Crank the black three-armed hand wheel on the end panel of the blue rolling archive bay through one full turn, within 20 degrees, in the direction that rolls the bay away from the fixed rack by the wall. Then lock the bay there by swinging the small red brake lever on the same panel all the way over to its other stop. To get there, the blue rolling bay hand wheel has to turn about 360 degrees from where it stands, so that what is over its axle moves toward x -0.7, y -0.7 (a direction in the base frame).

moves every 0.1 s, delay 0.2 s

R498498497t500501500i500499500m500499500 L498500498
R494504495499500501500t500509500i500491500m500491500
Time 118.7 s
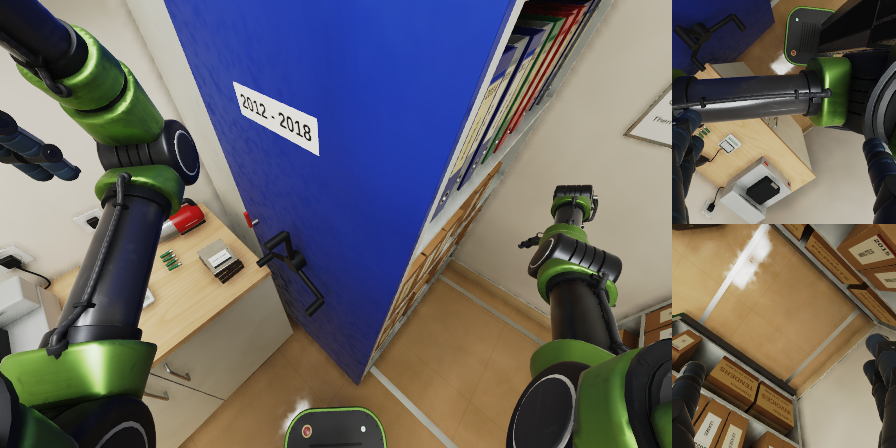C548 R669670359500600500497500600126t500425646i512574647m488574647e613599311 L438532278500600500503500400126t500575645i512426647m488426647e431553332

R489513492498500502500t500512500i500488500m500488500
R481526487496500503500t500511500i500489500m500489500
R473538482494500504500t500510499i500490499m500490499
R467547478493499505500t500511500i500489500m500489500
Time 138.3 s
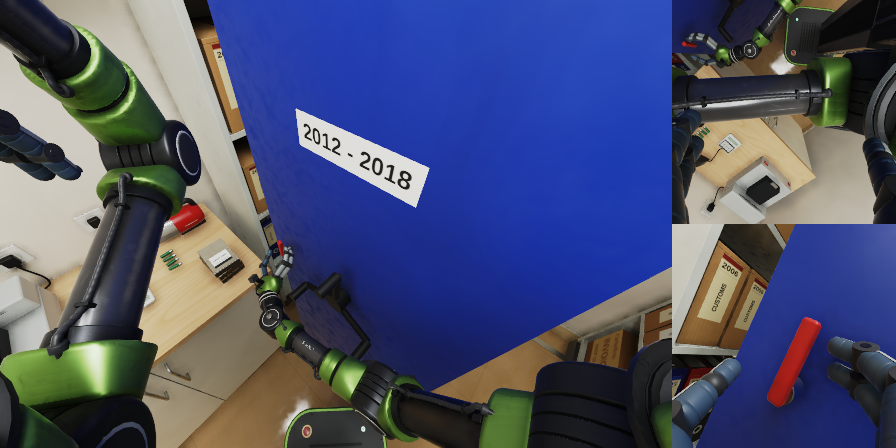C548 R453673373514475596583450474070t500455645i512543647m488543647e526652266 L438532278500600500503500400126t500575645i512426647m488426647e432553333

hold
R497499504496500497500
R492499509492500493500
R486500514487500488500
R482502517484500484500
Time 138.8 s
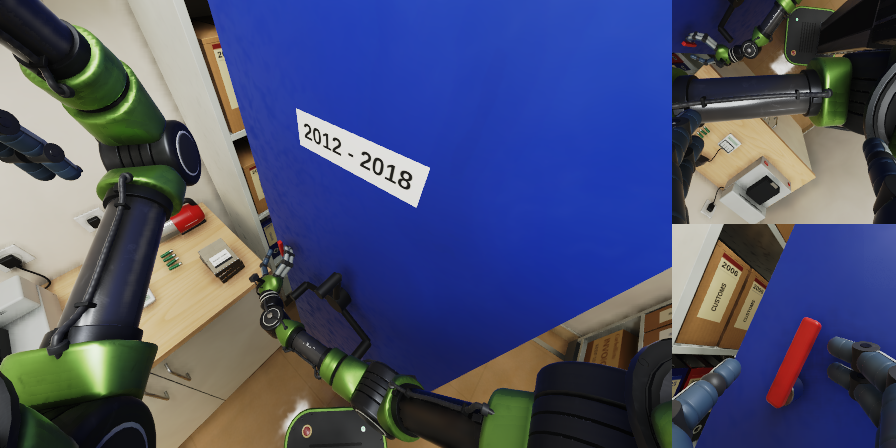C548 R452673373514476596582448475070t500455645i512543647m488543647e526652267 L439532278500600500503500400126t500575645i512426647m488426647e432553333

R482506516482499482500i500499500
R483510515481499481500i500498500
R486515512481498481500
R488517510481499481500i500497500
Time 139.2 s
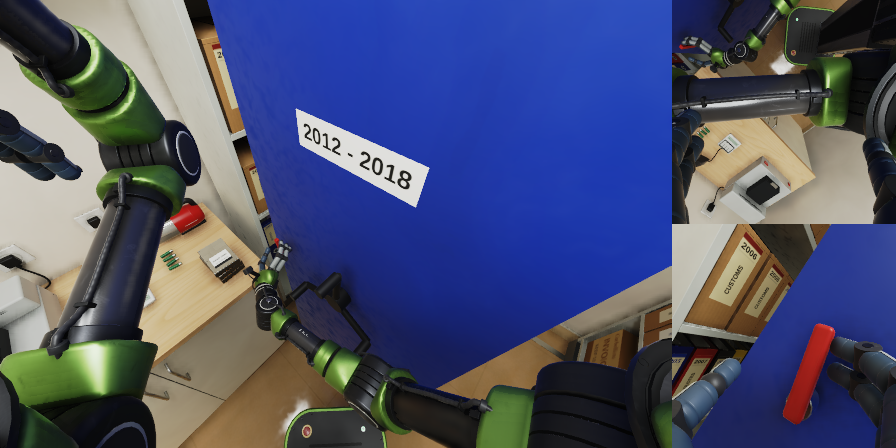C548 R447675379512492599570430486071t500456645i512545646m488543647e521648271 L438532278500600500503500400126t500575645i512426647m488426647e432553333

R491517507482499482500i500496500
R494516504484499484500
R497513502487499487500i500495500
R499510500490500490500
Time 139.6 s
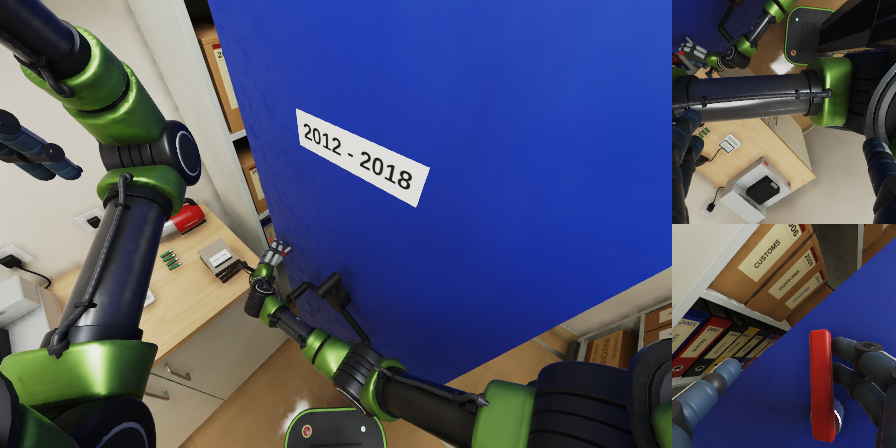C548 R444680382511506599557418499071t500456645i512545646m488543647e515644276 L439532278500600500503500400126t500575645i512426647m488426647e432553333

R500506499493500493500
R500503499i500495501
Rm500498500
Rm500497500
